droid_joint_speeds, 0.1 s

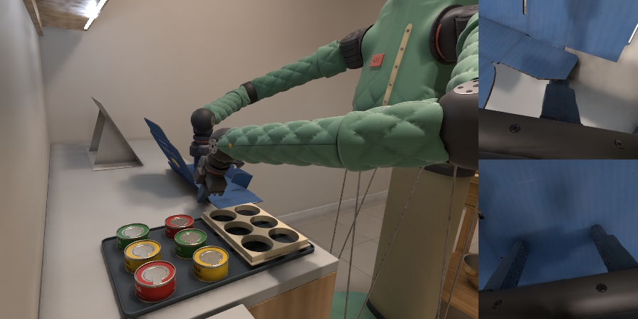R joints 57 49 -80 105 65 -81 42, 711 -243 865, 0 0 -100, -24 97 0, 80. L joints 65 37 -91 101 65 -48 78, 760 10 875, 21 -46 -86, -13 86 -49, 0. Torso joints 821. Base. Camera 904 800 1204, -30 -92 -25, -95 30 5

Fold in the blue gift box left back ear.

[0.00, 0.00, 0.00, 0.00, 0.00, 0.00, 0.00, 0.27, -0.06, 0.03, 0.01, 0.41, -0.70, -0.15, 0.45, 1.00, -0.001, 0.000, 0.000, 0.00]
